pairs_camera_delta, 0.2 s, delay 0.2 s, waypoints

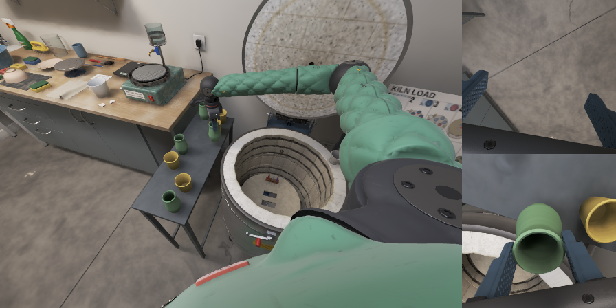R -87 -147 907, 0 64 77, -26 -75 61, 51. L -863 105 183, 0 64 77, -87 38 -32, 110. Base. Head -30 50. Camera 1266, 1 -64 -77

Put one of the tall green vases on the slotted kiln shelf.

R: position x=+92 y=+14 z=-31 rotation rx=+0.0 ry=+0.4 rz=+0.4 grip=-5 | L: position x=+1 y=-1 z=+0 rotation rx=+0.0 ry=-0.1 rz=+0.1
